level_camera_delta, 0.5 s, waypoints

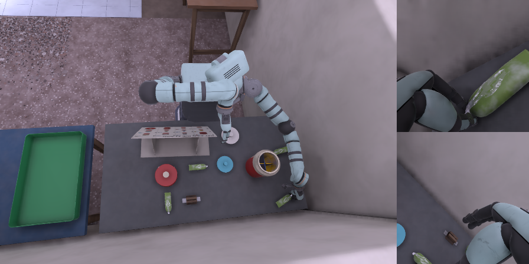R 188 788 281, 0 100 0, 8 0 -100, 81, tips 13 -10 103, 18 89 104, 3 90 105. L 679 1155 11, 0 100 0, -56 0 83, 0, tips 12 -32 104, 13 -47 105, 5 -37 59. Base. Camera 1172, 9 94 32, 100 -10 0

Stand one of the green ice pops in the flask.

R500500500500500500500 L500490500t501488496i502511496m500500495 B500500500
